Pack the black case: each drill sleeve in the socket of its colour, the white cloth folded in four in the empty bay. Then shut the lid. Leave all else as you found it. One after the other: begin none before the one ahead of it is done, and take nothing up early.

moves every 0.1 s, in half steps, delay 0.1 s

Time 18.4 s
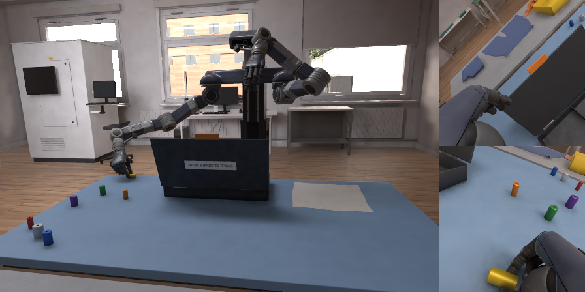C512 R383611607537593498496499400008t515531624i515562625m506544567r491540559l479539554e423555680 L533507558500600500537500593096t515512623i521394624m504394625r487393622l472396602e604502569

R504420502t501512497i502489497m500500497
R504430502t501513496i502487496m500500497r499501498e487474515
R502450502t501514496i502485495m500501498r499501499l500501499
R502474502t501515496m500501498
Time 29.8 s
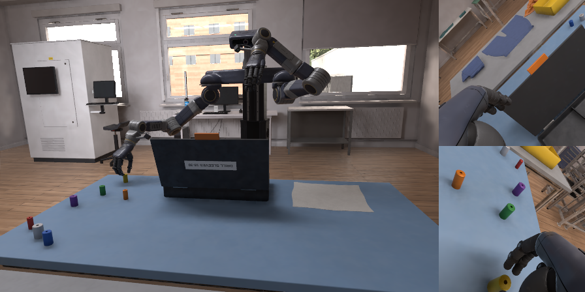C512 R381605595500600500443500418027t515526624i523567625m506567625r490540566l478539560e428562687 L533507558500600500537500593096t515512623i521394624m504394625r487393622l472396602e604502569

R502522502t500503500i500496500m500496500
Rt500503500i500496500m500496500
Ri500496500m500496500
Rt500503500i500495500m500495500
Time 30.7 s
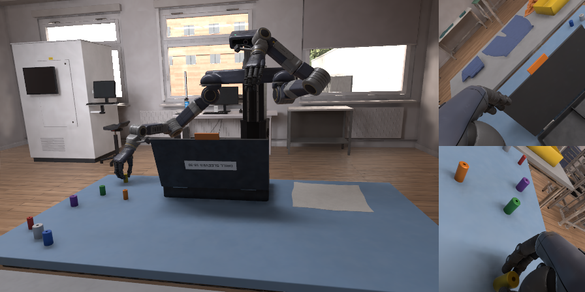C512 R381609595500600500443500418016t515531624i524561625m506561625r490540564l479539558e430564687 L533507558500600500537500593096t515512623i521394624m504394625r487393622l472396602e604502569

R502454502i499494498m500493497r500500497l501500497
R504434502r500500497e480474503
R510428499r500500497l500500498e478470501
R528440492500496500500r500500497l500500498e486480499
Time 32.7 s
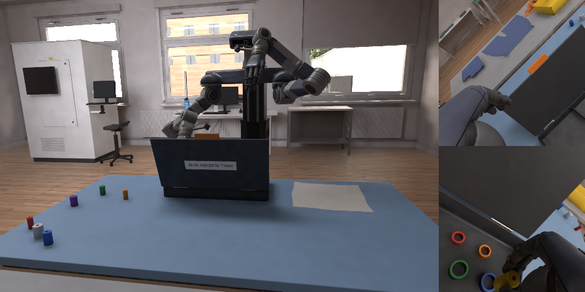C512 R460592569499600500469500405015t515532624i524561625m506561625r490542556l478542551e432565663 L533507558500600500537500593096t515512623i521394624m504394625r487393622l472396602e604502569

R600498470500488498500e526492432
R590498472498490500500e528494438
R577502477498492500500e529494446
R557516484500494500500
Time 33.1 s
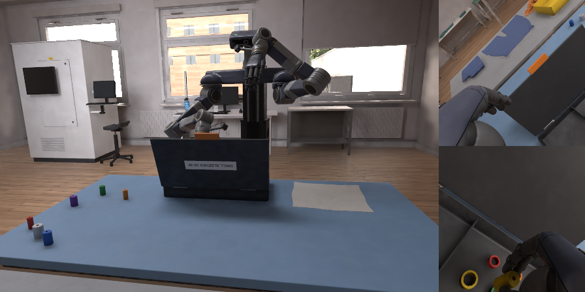C512 R480592563499600500477500403015t515532624i524561625m506561625r490542556l478542551e437563648 L533507558500600500537500593096t515512623i521394624m504394625r487393622l472396602e604502569

R536532492500496498500
R516542497
R504540502
R500524504
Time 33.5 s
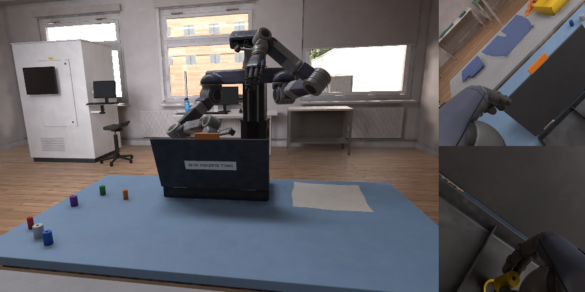C512 R487599560500600500479500402015t515532624i524561625m506561625r490542556l478542551e442565644 L533507558500600500537500593096t515512623i521394624m504394625r487393622l472396602e604502569

hold
R500500502
hold
hold
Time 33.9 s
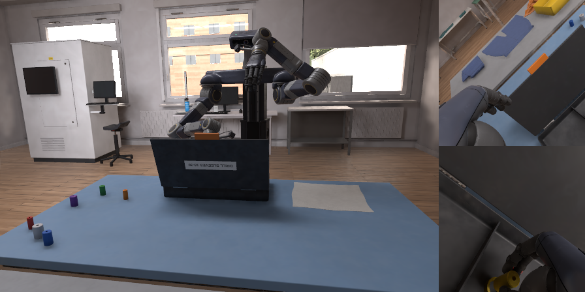C512 R487601561500600500479500402015t515531624i524561625m506561625r490542556l478542551e442567646 L533507558500600500537500593096t515512623i521394624m504394625r487393622l472396602e604502569

hold
R498498502
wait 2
R500498502500500502500
hold
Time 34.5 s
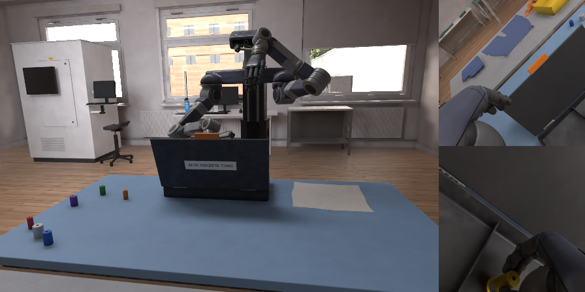C512 R487601561500600500479500402015t515531624i524561625m506561625r490542556l478542551e442567646 L533507558500600500537500593096t515512623i521394624m504394625r487393622l472396602e604502569

hold
R500506504
R500512504
R500512504
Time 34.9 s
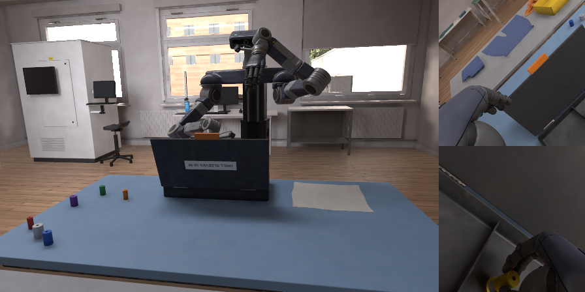C512 R487602561499600500479500402015t515532624i524561625m506561625r490542556l478542551e442567646 L533507558500600500537500593096t515512623i521394624m504394625r487393622l472396602e604502569

R500510504
R500510502
R500512502
R500512502e498500502
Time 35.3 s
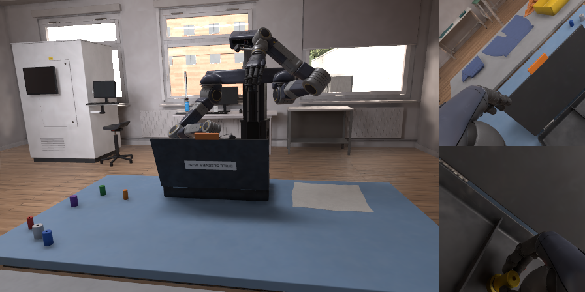C512 R487605561499600500479500402015t515531624i524561625m506561625r490542556l478542551e443568647 L533507558500600500537500593096t515512623i521394624m504394625r487393622l472396602e604502569

R500512502e498500502
R500510502e500502502
R500510502e500502504
hold
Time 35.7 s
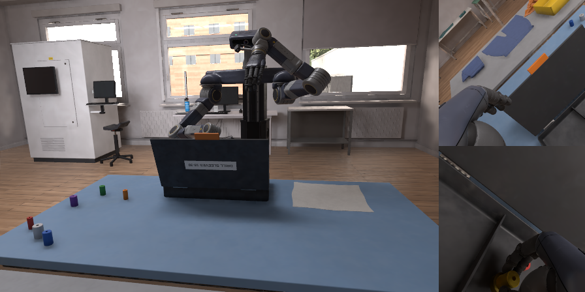C512 R487608561500600500479500402015t515532624i524561625m506561625r490542556l478542551e443569648 L533507558500600500537500593096t515512623i521394624m504394625r487393622l472396602e604502569

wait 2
Rt501509497i500496499m500495498r500501500
Rt500503500i500499500m500498500
R500498502t500499500i500501500m500501500r500499500
R500480502t500498500i500502500m500502500r500499500
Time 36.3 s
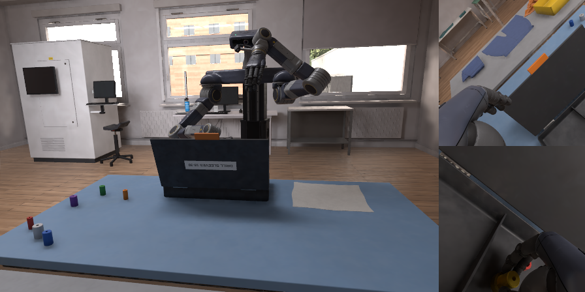C512 R487608561499600500479500402016t515530624i524561625m507561625r490543556l478542551e443569648 L533507558500600500537500593096t515512623i521394624m504394625r487393622l472396602e604502569

R500456502t500497500i500504500m500504500
R498434504t500496500i500504500m500504500
R495424510t500491500i500510500m500510500r500500503l500498504e483472483
R481430523500502500500i500509500m500509500r500499504l500499503e476476497
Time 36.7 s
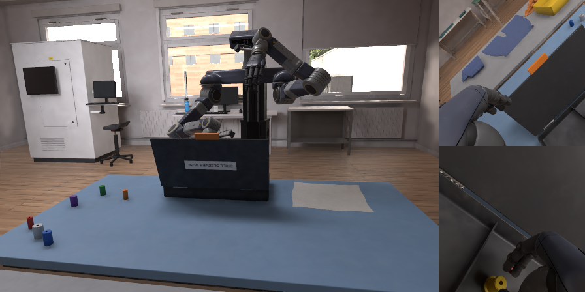C512 R486598561499600500479500402024t515527624i524565625m507566625r490542556l478542551e442566646 L533507558500600500537500593096t515512623i521394624m504394625r487393622l472396602e604502569

R464446538r500499507l501498506e473486522
R449462553500504500500i500503500l500499503e471500548
R438474564500506500500r500499504l500500503e470508566
R430482572500506498500r500500502l500500502e471510580
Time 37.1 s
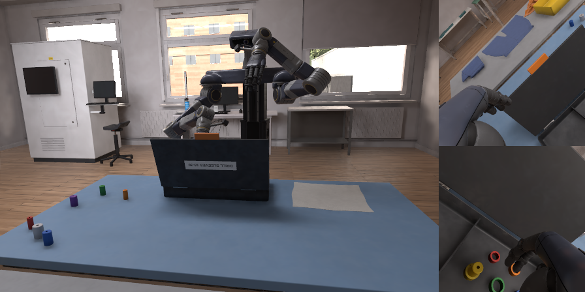C512 R478587570499600499477499403039t515520624i524574625m507574625r490541563l478540556e436563650 L533507558500600500537500593096t515512623i521394624m504394625r487393622l472396602e604502569

R426482575502506500500r500500502
R427480577502506500500
R429480576502506500500l500500501
R429480576502506500500e494500595
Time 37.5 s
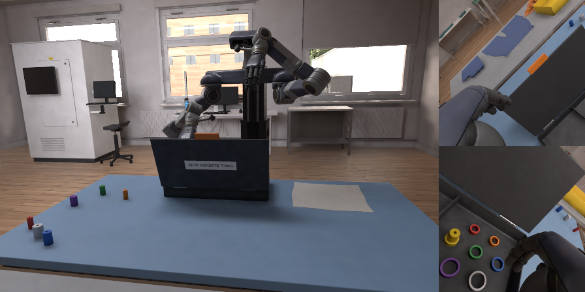C512 R462583587500600499472499404040t515519624i524574625m507574625r490540565l478540558e431566669 L533506558500600500537500593096t515512623i521394624m504394625r487393622l472396602e604502569

R427480577500506500500e500496594
R427480577500506500500e508498592
R429480576502506500500l501499501e515498585
R428480574502506500500e519494581
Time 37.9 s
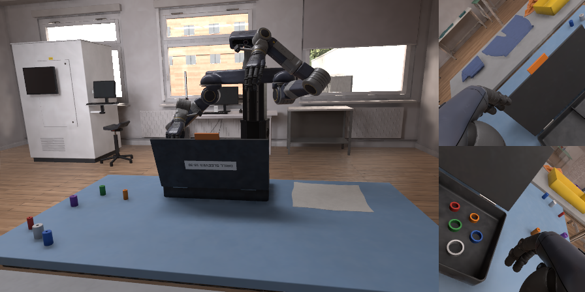C512 R446579603500600499468499405040t515519624i524574625m507574625r490540566l478540559e432567691 L533507558500600500537500593096t515512623i521394624m504394625r487393622l472396602e604502569

R432482570500506500500e522492573
R445484557500504500500
R461488542
R479494523502502500500
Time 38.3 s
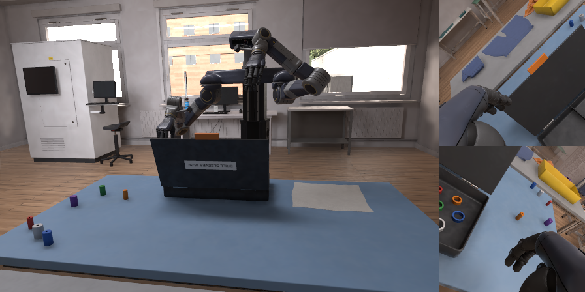C512 R433575617501600499464499407040t515519624i524574625m507574625r490540566l479539560e437566707 L533506558500600500537500593096t515512623i521394624m504394625r487393622l472396602e604502569

hold
hold
hold
hold
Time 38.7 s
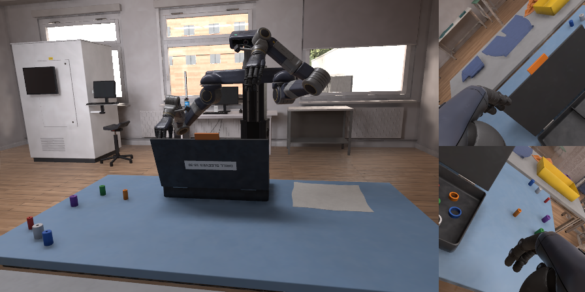C512 R431575619501600500464500407040t515519624i524574625m507574625r490540566l479539560e438565709 L533507558500600500537500593096t515512623i521394624m504394625r487393622l472396602e604502569

hold
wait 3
B500498502
B501492508
B503484517
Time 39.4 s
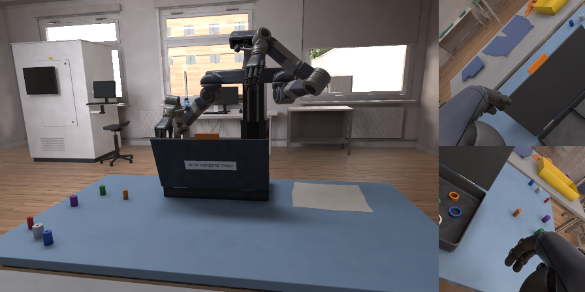C512 R431575618501600500464500407040t515519624i524574625m507574625r490540566l479539560e438565709 L533507558500600500537500593096t515512623i521394624m504394625r487393622l472396602e604502570

B505475527
R496502500500500500500 B506467535
B507459543
B509453550
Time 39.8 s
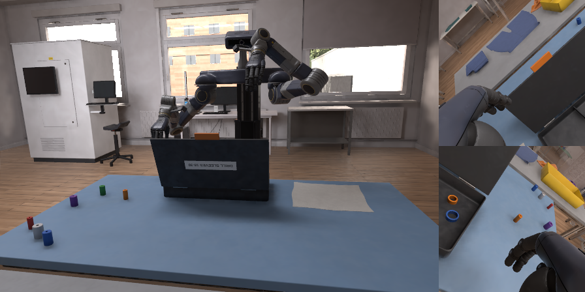C512 R426575612500600500471500404040t515519624i524574625m507574625r490540566l479539560e426565702 L533507559500600500530500596096t515512623i521394624m504394625r487393622l472396602e602502576

R498500504 B511447556
B512442561
B513439565
B514437568
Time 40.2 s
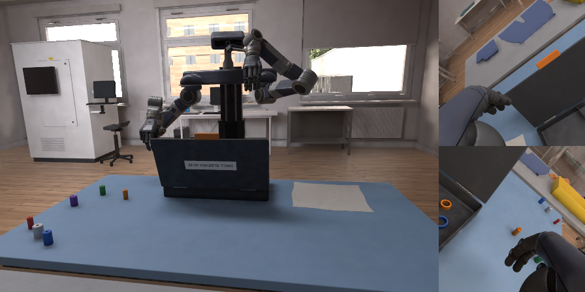C512 R416575597500600500487500401040t515519624i524574625m507574625r490540566l479539560e401565686 L530506563500600500513500599096t515512623i521394624m504394625r487393622l472396602e595502591

B514435570
B514434570
B514436569
B514438566
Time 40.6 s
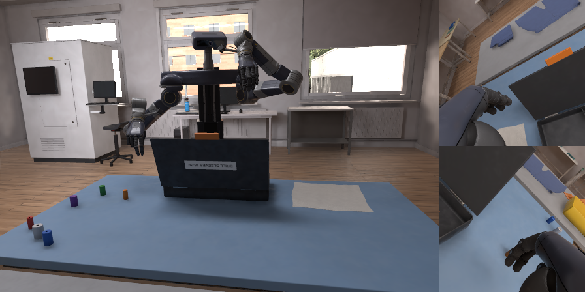C512 R407575575500600500508500400040t515519624i524574625m507574625r490540566l479539560e374565659 L525507565500600500492500600096t515512623i521394624m504394625r487393622l472396602e584502607

B512441563
B511445559
B510450553
B509456546
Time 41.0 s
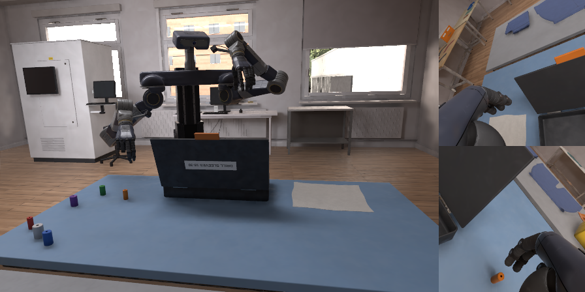C512 R403575554500600500527500404040t515519624i524574625m507574625r490540566l479539560e354565630 L521507567500600500473500596096t515512623i521394624m504394625r487393622l472396602e571502619

B507463539
B505471531
B503479522
B502488513
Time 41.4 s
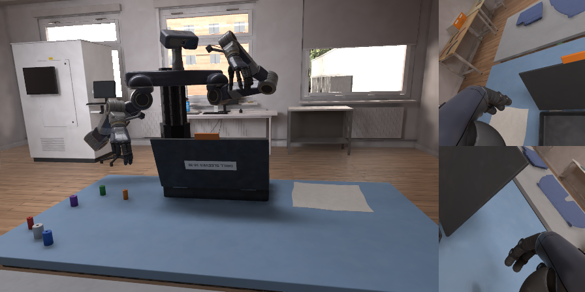C512 R403575540500600501539500408040t515519624i524574625m507574625r490540566l479539560e345565610 L518507567500600500462500592096t515512623i521394624m504394625r487393622l472396602e561502626

hold
hold
hold
hold
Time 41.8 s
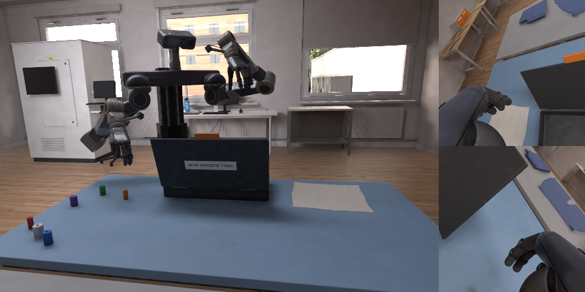C512 R403575538500600500541500409040t515519624i524574625m507574625r490540566l479539560e344565606 L518507568500600500459500591096t515512623i521394624m504394625r487393622l472396602e559502627

hold
hold
hold
hold
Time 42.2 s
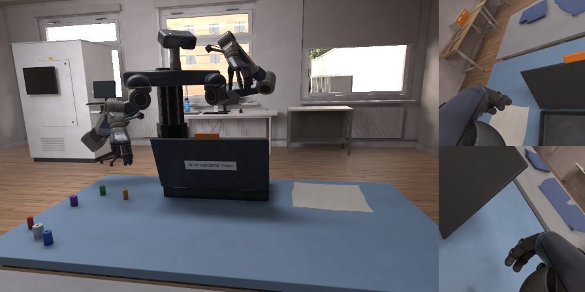C512 R403575538500600500541500409040t515519624i524574625m507574625r490540566l479539560e344565606 L518507568500600500459500591096t515512623i521394624m504394625r487393622l472396602e559502626

R482508503500508500500t500501500m500499500
R460518504500516500500t500504500i500496500m500496500
R434528506500526500500
R420534505498534500500t500500501i500501500m499500500e540548568
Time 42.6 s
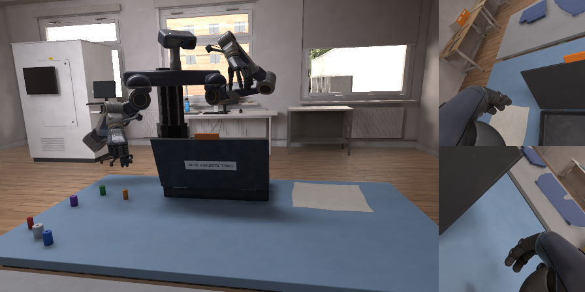C512 R399577538500600500536500407038t515521624i524573625m507573625r490540566l479539560e344567610 L518507568500600500459500591096t515512623i521394624m504394625r487393622l472396602e559502626

R424532505498532500500t500504500i499499500m500498500r500500499l500500499e591582549
R438528504500526502500t500501500i500499500m500499500r500500501l500501500e617588521
R444528507502524502500t500504499i500498500m500498499r499500500e613568509
R443524519500528502500t499500500i500501500m500499500r500500501l500500501e615554509
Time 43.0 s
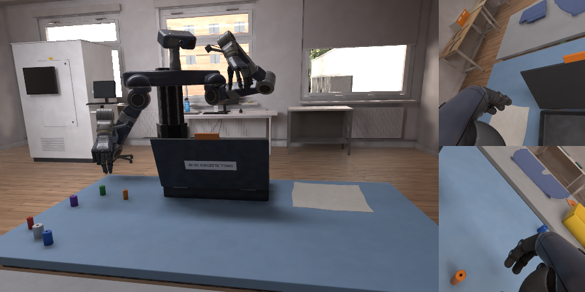C512 R383584538501600499514499401032t515524624i523571625m506570625r490540565l479539559e361582621 L518506568500600500459500591096t515512623i521394624m504394625r487393622l472396602e559502626

R440522536500534502500t500505499i500499500m500498499r500500499l500500499e621544511
R451514553500534502500t501509498i499496499m500496499r500500497l500500497e619532511
R466508562500532502500t500498501i500499501m500501501r499500500l501500500e609518511
R477518553500524502500t500495501r500500501l500500501e605508510
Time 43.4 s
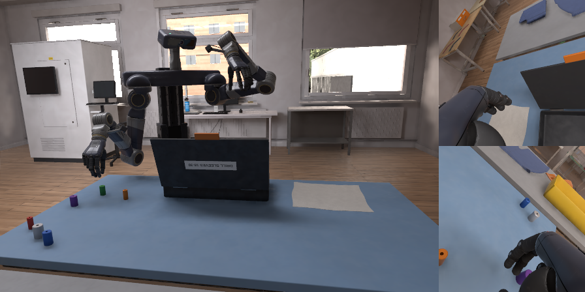C512 R372589545500600499490499400025t515529623i523569625m506568624r490540565l479539559e387592624 L518507568500600500459500591096t515512623i521394624m504394625r487393622l472396602e559502626

R486534537502516502500m500503501
R495544520
R497546510e565492512
R498532504500500500500e537494512
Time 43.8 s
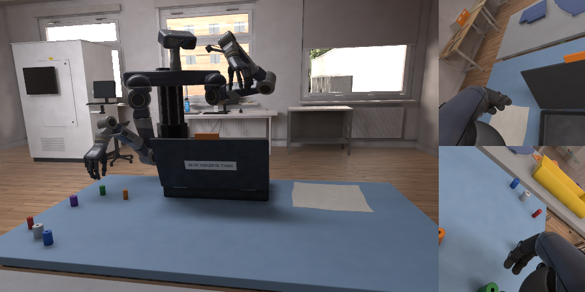C512 R368595553500600500477500403031t515524624i524570626m506570625r490540566l478539559e408592626 L518507568500600500459500591096t515512623i521394624m504394625r487393622l472396602e559502626

hold
hold
hold
hold
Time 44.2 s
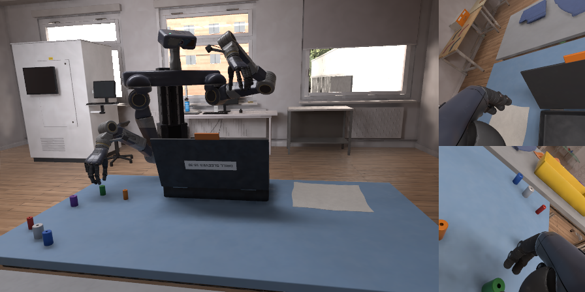C512 R368600554500600500477500403031t515524624i524570626m506570625r490540566l478539560e413591627 L518507568500600500459500591096t515512623i521394624m504394625r487393622l472396602e559502626

hold
hold
R498498500
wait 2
R500520506
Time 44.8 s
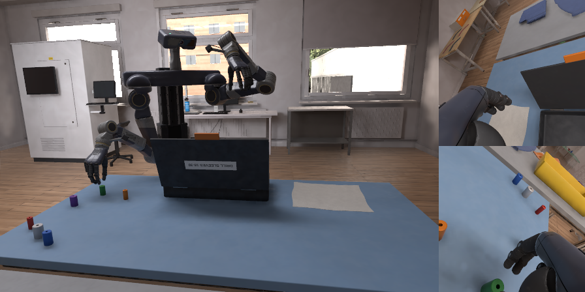C512 R368599554500600500477500403031t515524624i524570626m506570625r490540566l478539560e412592627 L518507568500600500459500591096t515512623i521394624m504394625r487393622l472396602e559502626

R502542508500502500500t500504500i500494499m500496500e541490516
R502548506i500493499m500495500e535490522
R500542504t500504500i500494500m500495500e523492519
R498526502t500504500i500495500m500495500e513494511
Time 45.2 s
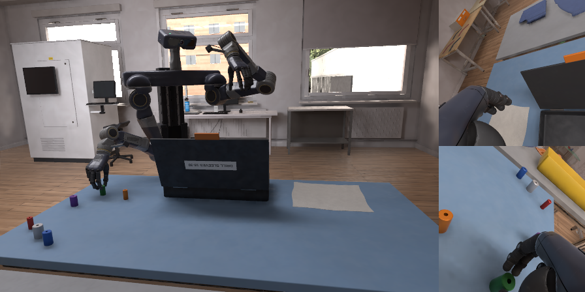C512 R369607554500600500477500403024t515527624i524564625m506566625r490540566l478539560e419590630 L518507568500600500459500591096t515512623i521394624m504394625r487393622l472396602e559502626

Ri500495500m500495500
Rt500499500i500494500m500495500
Rt500502499i500498499m500499499
Rt500509498i499497499m500498499r500500499l501500499
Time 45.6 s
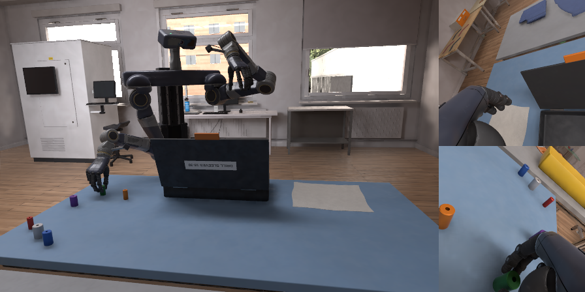C512 R369610554500600500477500403020t515527625i524560626m506561626r490540566l478539560e420589631 L518507568500600500459500591096t515512623i521394624m504394625r487393622l472396602e559502626

Rt501516496i499496498m500496498r500500497l501500497
Rt502516496i499494498m500494498
R500496502t502515496i499492497m500493497r500500497
R500478502r500500497l501500498
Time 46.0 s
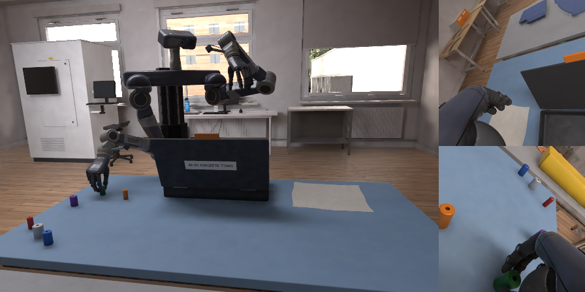C512 R369610554500600500476500403017t515530624i524561626m506562625r490540563l479539557e420589631 L518507568500600500459500591096t515512623i521394624m504394625r487393622l472396602e559502626

R500456502l501500498e464510496
R500438500500498500500r500500497l500500498
R504430500500496500500r500500497l500500498
R516440499500490500500
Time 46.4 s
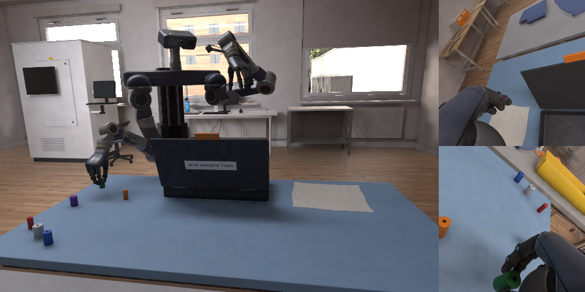C512 R369600554499600500477500403017t515530624i524560625m507562625r490540560l479540555e414591630 L518507568500600500459500591096t515512623i521394624m504394625r487393622l472396602e559502626

R532460496500482498500r500501498l500501498
R546480491500474498500
R556492491500468500500
R562498490500464500500r499501499l500501499
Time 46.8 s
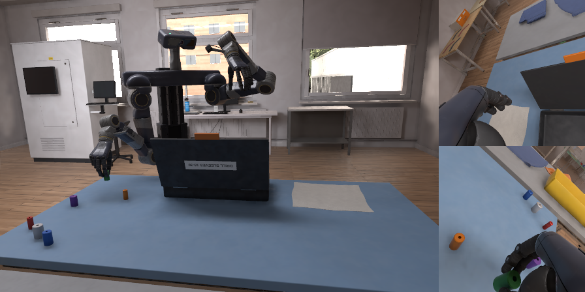C512 R377592553500600500493500400017t515530624i524560625m507562625r490541558l479540552e405592627 L518507568500600500459500591096t515512623i521394624m504394625r487393622l472396602e559502626

R564500490500464498500
R563500488500464498500
R565498488500462500500t503515496m499493497r500501499l500501499
R572498492500462500500
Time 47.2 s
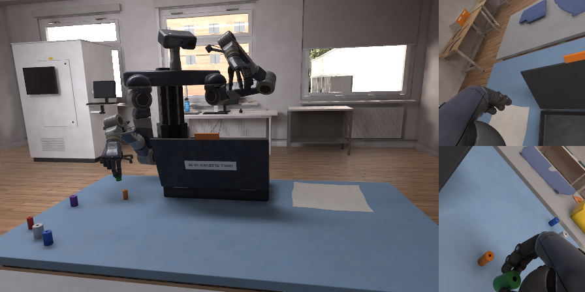C512 R391592550500600500520500402017t515530624i524560625m507562625r490542557l478541552e404593627 L518507568500600500459500591096t515512623i521394624m504394625r487393622l472396602e559502626

R580498495500464498500
R592500502500468498500
R601500510498472500500
R603498518498480500500
